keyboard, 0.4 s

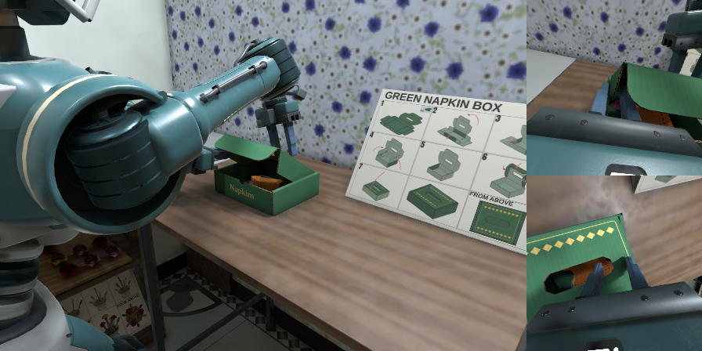R 53 295 908, 21 96 -20, 69 -29 -67, 40. L -102 315 970, 70 14 70, 71 2 -71, 22. Base. Camera 421, 0 37 93, 100 1 0

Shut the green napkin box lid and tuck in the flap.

R> x1 L> a5 r1 s6 z4
